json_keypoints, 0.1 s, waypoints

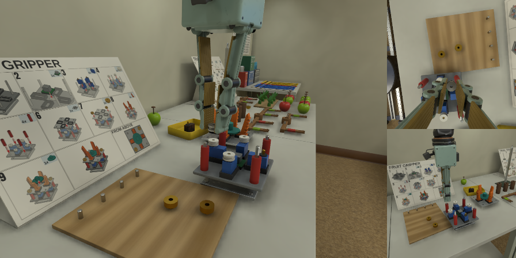R 729 -315 159, 2 0 -100, 78 -62 2, 22. Base. Camera 758 120 278, 3 -95 -31, -100 -3 2
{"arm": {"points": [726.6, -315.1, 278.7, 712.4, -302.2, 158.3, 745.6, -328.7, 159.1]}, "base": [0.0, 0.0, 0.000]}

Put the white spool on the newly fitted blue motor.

{"arm": {"points": [695.1, -320.7, 277.9, 686.4, -314.9, 158.0, 702.9, -326.3, 157.9]}, "base": [-0.2, -0.3, 0.000]}
